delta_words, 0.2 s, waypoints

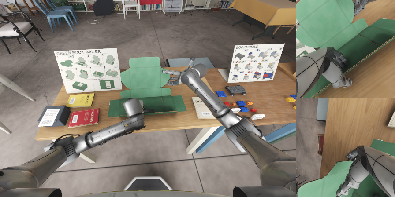R 123 522 634, -87 22 45, 37 89 28, 104, tips 9 -10 133, 24 112 135, 6 113 136, -11 113 131. L -40 660 416, 6 100 -6, 0 -6 -100, 47, tips 13 -19 135, 25 -83 135, 6 -82 135, -12 -83 131. Base. Head 0 50. Camera 680, 0 77 64, 100 0 0

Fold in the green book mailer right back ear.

R right 49 down 6 away 6 cw 1t500500501i500500500m500500500r500500500 L down 9 near 2 tipnear 1 open 9t500501500i500500500m501482504 B500500500 E499500
